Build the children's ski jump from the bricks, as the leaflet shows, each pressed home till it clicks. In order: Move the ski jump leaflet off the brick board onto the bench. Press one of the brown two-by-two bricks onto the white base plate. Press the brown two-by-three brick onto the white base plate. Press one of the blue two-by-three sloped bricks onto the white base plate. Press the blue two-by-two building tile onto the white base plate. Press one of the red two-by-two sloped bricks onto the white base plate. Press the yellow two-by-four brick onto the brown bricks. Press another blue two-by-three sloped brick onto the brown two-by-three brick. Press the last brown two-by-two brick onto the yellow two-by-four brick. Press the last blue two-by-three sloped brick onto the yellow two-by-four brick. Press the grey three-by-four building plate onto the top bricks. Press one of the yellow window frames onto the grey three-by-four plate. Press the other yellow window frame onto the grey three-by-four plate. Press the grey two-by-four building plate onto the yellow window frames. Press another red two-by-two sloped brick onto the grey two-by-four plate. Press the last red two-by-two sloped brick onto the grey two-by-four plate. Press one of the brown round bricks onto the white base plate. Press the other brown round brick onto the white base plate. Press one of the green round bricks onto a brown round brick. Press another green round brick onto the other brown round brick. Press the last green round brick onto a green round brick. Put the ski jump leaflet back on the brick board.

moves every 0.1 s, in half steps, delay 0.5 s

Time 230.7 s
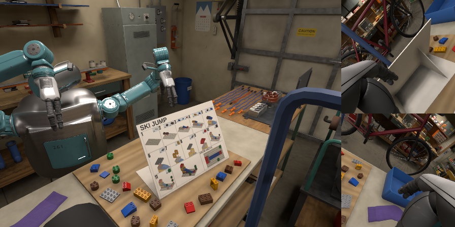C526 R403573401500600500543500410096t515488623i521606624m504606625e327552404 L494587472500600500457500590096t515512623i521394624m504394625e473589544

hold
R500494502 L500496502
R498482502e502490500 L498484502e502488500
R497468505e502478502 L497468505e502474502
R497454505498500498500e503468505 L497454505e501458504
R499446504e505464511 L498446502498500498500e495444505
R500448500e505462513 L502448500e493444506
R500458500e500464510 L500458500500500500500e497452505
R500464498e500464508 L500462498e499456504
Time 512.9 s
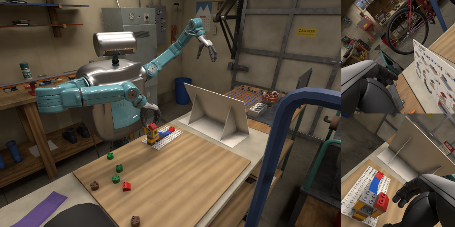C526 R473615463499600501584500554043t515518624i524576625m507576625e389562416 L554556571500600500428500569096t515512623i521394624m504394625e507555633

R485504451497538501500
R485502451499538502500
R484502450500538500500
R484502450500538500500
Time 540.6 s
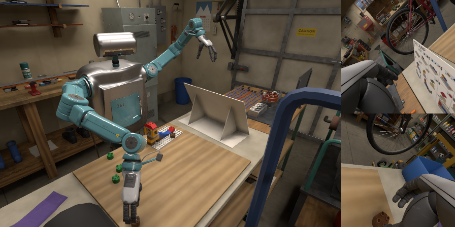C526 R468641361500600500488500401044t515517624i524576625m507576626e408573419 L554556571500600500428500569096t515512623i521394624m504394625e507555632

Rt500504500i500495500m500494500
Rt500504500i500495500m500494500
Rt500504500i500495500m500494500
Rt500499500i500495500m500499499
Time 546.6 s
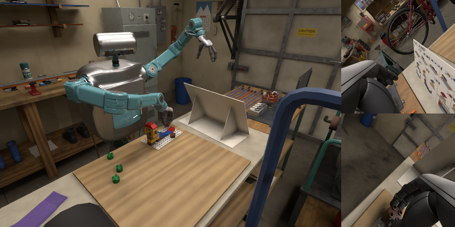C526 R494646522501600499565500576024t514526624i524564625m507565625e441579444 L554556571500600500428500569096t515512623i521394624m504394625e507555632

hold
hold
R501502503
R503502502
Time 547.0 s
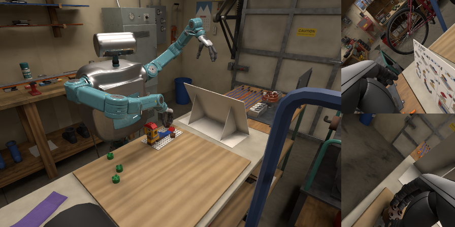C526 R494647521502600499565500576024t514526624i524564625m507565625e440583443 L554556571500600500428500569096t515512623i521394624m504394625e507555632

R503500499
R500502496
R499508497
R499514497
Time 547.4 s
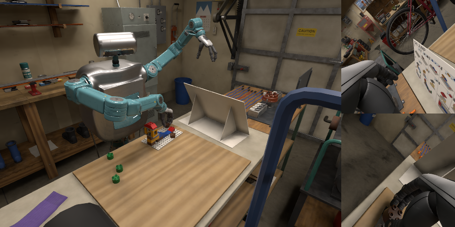C526 R493647521502600499565500576024t514525624i524563625m507565625e440584443 L554556571500600500428500569096t515512623i521394624m504394625e507555632

R499518497
R501520498
R501516498
R499516497
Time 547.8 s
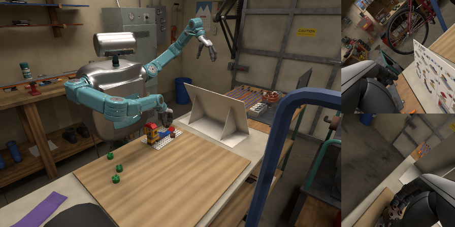C526 R493647521502600499565499576024t514526624i524563625m507565625e440585443 L554556571500600500428500569096t515512623i521394624m504394625e507555632

hold
hold
R499508497t501513497i499495499m499492498
R499502497t500499500i500499500m500499500
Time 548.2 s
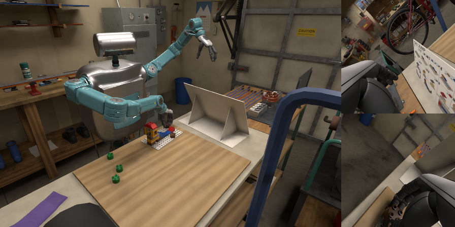C526 R494648521502600499565499576023t514525624i524563625m507565625e440585443 L554556571500600500428500569096t515512623i521394624m504394625e507555632

R499502497i500501500m500501500
R499502497t500499500i500501500
Rt500499500i500502500m500502500
Rt500497500i500502500m500502500
Rt500494500i500508500m500507500
Rt501496500i499509500m500508500
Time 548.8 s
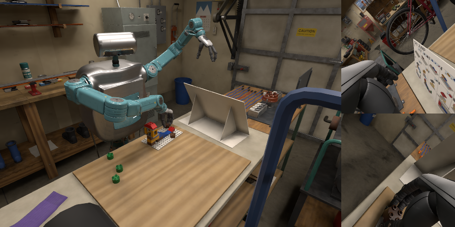C526 R494648521502600499565500576027t514523625i524564625m506566626e440585443 L554556571500600500428500569096t515512623i521394624m504394625e507555632

Rt501498500i499506500m500505500
R500496500t501501500m500501500
R501476494500498500500t500498500i500502500m500501500
R504452482500496500500t500498500
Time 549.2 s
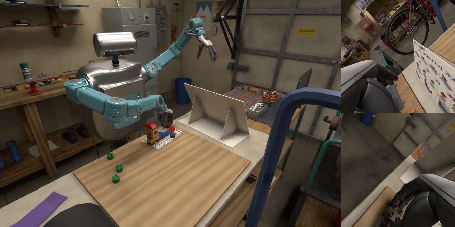C526 R493648521502600499565500576033t514521625i524568625m507570625e440585443 L554556571500600500428500569096t515512623i521394624m504394625e507555632

R507448450500488500500
R510460417500480500500
R514478396500476500500
R512488388502474501500
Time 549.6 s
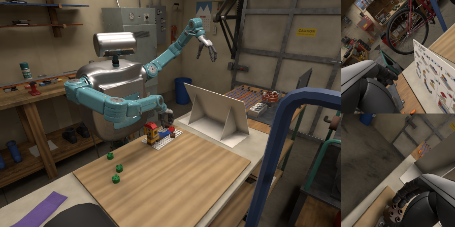C526 R493647521502600499565500576041t515519625i523575626m507575626e440584442 L554556571500600500428500569096t515512623i521394624m504394625e507555632

R504494385500478500500
R494496386500484500500
R481498388499490502500e447508463
R469500390e441502462
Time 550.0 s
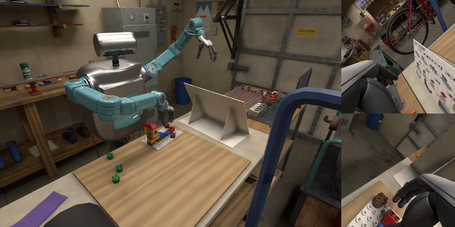C526 R496638505502600499555500583044t515517625i523576626m507576626e433581434 L554556571500600500428500569096t515512623i521394624m504394625e507555632

R460500393499502502500e431502460
R449502399500506500500e425502461
R443500402500510500500
R437500403499512502500
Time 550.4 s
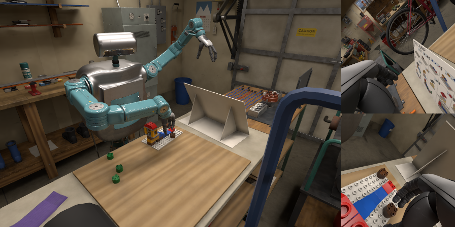C526 R494637481501600500545499590044t515517625i523576626m507576626e422586426 L554556571500600500428500569096t515512623i521394624m504394625e507555632

R435498407499510502500
R431496409499506502500e418492481
R427492411
R426488413499498502500
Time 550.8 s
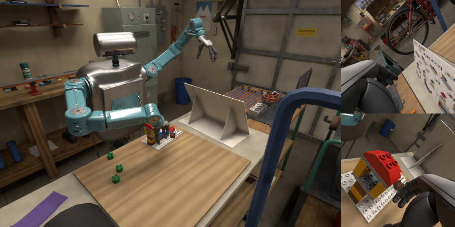C526 R482637457501600500549499587044t515517625i523576626m507576626e406586418 L554556571500600500428500569096t515512623i521394624m504394625e507555632

R424486417501492503500
R421486419501488503500
R419486422499486502500e446486500
R421488426499486502500
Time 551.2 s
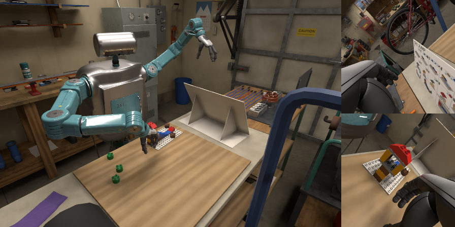C526 R467635437501600500552500585044t515517625i523576626m507576626e389586414 L554556571500600500428500569096t515512623i521394624m504394625e507555632

R430496434500486500500
R442508446500488500500
R464522467499492502500
R484530483
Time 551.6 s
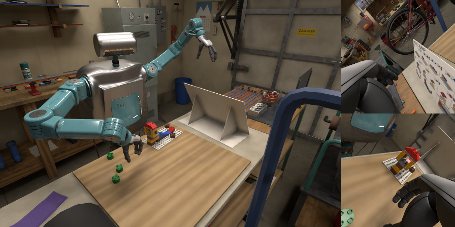C526 R453633422500600500546500589044t515517625i523576626m507576626e376585413 L554556571500600500428500569096t515512623i521394624m504394625e507555632

R498522496
R500510500
hold
hold
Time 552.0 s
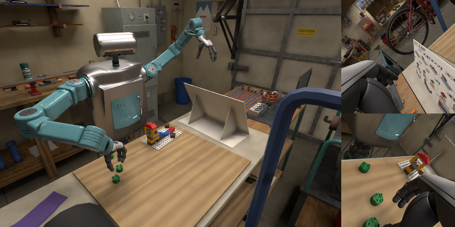C526 R440634411501600500538499592044t515517625i523576626m507576626e370585414 L554556571500600500428500569096t515512623i521394624m504394625e507555632

R502512501500490500500
R502524501500480500500
R500538500500476500500
R499546502500478500500t500504500i500497500m500497500
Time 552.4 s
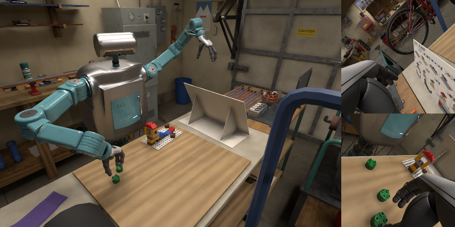C526 R440637410500600500538500593044t515517625i523576626m507576626e370586414 L554556571500600500428500569096t515512623i521394624m504394625e507555632

R499546502500486500500t500506500i500495500m500494500
R500538500i500495500
R500522500500498500500t500505500i500495500m500494500e507502500
R500508500t500505500i500495500m500494500
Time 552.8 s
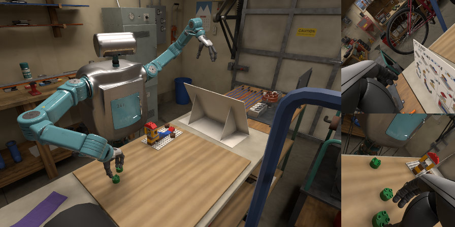C526 R440642411500600500527500596044t515517625i523576626m507576626e373588414 L554556571500600500428500569096t515512623i521394624m504394625e507555632

Ri500495500m500494500
Rt500502500i500494500m500499500
Ri500499500m500498499
Rt501511497i500496498m500494497
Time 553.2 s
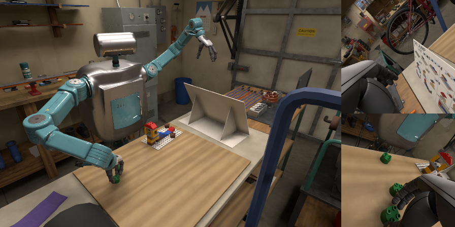C526 R440650411500600500521500598032t515523625i523571626m507570626e376591414 L554556571500600500428500569096t515512623i521394624m504394625e507555632

Rt502520494i499492497m499490496
Rt502520494
Ri499491498m499490497
R502486504
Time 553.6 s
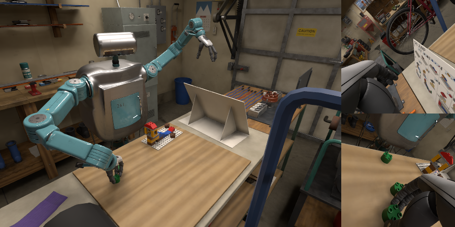C526 R440649411500600500520500598027t515525625i524567626m507567626e376590414 L554556571500600500428500569096t515512623i521394624m504394625e507555632

R508462510t501517495
R528452527500502500500
R551464550500506500500
R571480569500508500500
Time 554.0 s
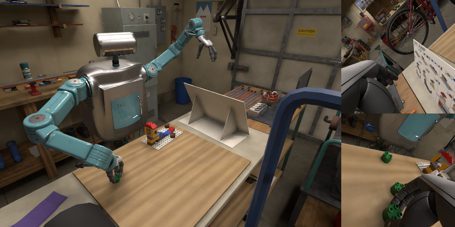C526 R440649411500600500521500598024t515527624i524567625m506566625e376590414 L554556571500600500428500569096t515512623i521394624m504394625e507555632

R578492576500506500500e551496501
R581496578e562496502
R581496578t501520494i498490497m500489496e569500507
R581496578500494500500t501519494i498491497m500490496e579504513
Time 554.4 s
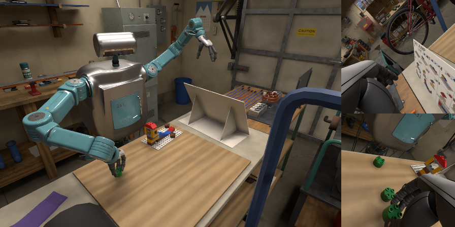C526 R446642416500600500522500597024t515527624i524566625m506566626e378588414 L554556571500600500428500569096t515512623i521394624m504394625e507555632

R583494576500486500500t501518495e591502520
R581492578501482498500i499492498e596500528
R580490579501482498500t501519494i499491497e593498536
R574488582501486498500t502522493i499490497m500489496e588496540
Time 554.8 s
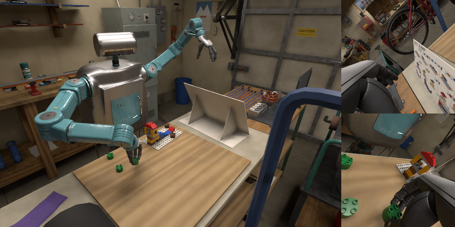C526 R463640433500600500525500597024t515527624i524566625m506566626e390588414 L554556571500600500428500569096t515512623i521394624m504394625e507555632

R565488589500490500500t502524492i498488497m500488495e578496541
R558488594t502526492m499487495e567496541
R553488598m499487495e559494541
R546488601501506498500e552492538
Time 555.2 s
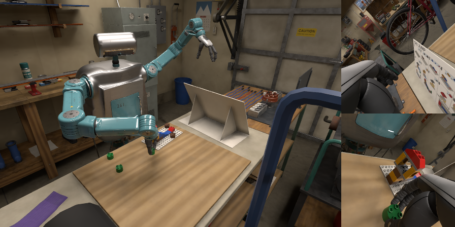C526 R480639449500600500514500599024t515527624i524566625m506566625e410588420 L554556571500600500428500569096t515512623i521394624m504394625e507555632

R541490602501510498500e549492539
R534494594501510498500
R528502580500508500500
R520512559
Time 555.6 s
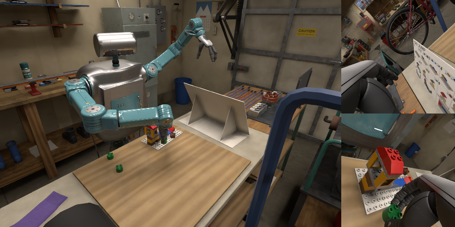C526 R493636469499600500509500600024t515527624i523566625m506566625e426587429 L554556571500600500428500569096t515512623i521394624m504394625e507555632

R512522533501502498500
R506522513501502498500
R501512503
hold
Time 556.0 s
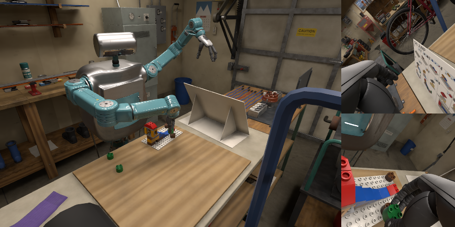C526 R500635489500600500516500599024t515527624i523566625m506566625e435586437 L554556571500600500428500569096t515512623i521394624m504394625e507555632

hold
hold
R500506500
R500512500500498500500
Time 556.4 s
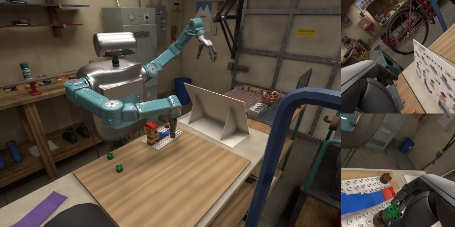C526 R502639493500600500517500599024t515527624i523566625m506566625e437588440 L554556571500600500428500569096t515512623i521394624m504394625e507555632

R502514501
R502512501
R502510501
R500508500
R497506498
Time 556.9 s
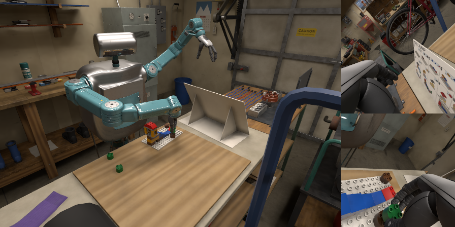C526 R502640493500600500517500599024t515527624i523566625m506566625e437589440 L554556571500600500428500569096t515512623i521394624m504394625e507555632

R496502495
hold
R499502497
R503502499
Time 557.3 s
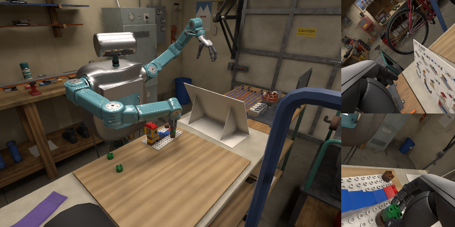C526 R502642493500600500516500599024t515527624i523566625m506566625e437590440 L554556571500600500428500569096t515512623i521394624m504394625e507555632

R503502502
R501502503
R496502502
R497508501
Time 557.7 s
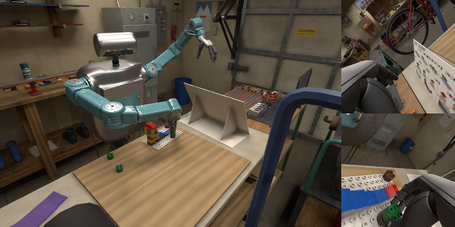C526 R502642493500600500516500599024t515527624i523566625m506566625e437590440 L554556571500600500428500569096t515512623i521394624m504394625e507555632

R497514501t501525491i499487496
R500518500e501502503
R500520500
hold
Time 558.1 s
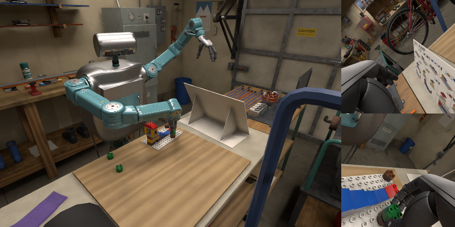C526 R502642493500600500516500599024t515527624i523566625m506566625e437590440 L554556571500600500428500569096t515512623i521394624m504394625e507555632

R498516499
hold
hold
R498508499t501513497i499494498m500494498
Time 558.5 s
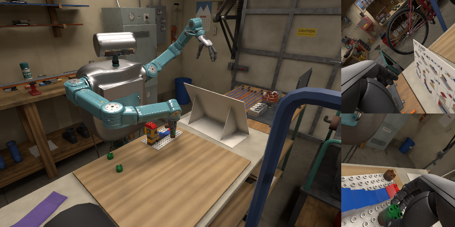C526 R502644493500600500516500599023t515527624i524566625m506565625e437590440 L554556571500600500428500569096t515512623i521394624m504394625e507555632

R498502499t500500501i500500501m500499500
R500502500t500499500i500501500m500501500
R498502499t500499500i500501500m500501500
Rt500499499i500502499m500502499
Rt500498500i500503500m500502500
Rt500495500i500507500m500507500
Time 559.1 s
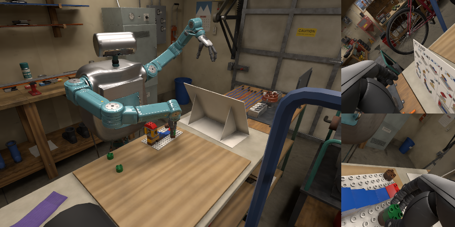C526 R502643493500600500516500599024t515526624i524566625m506566625e437590440 L554556571500600500428500569096t515512623i521394624m504394625e507555632

Ri499505500m500507500
Rm500505500
R500494500i500501500
R499472495t501497500i500503500m500502500
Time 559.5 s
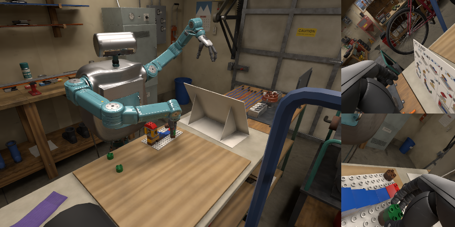C526 R502644493500600500516500599031t514524624i525569625m506569625e437590440 L554556571500600500428500569096t515512623i521394624m504394625e507555632

R493452481500502500500
R479456450500506500500
R467472419500510500500t500499500e444482445
R458492400500514500500e436490440
